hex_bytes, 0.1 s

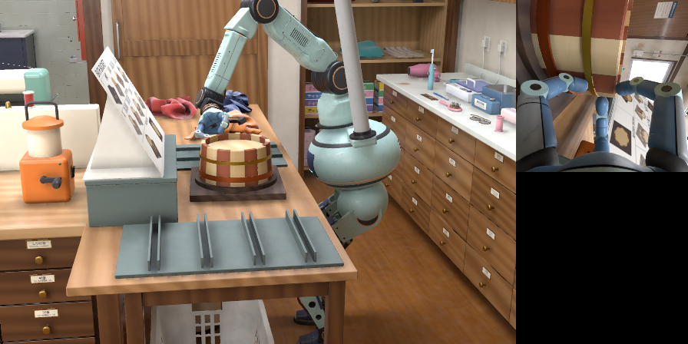R -121 519 1957, 15 27 -95, -45 -84 -31, 27, tips 0 -31 133, 22 17 132, -6 3 124. Base. Camera 633, 0 30 95, 100 0 0

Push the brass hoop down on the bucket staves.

7FA7F6804800800800E91800800800800800800800800800800800800
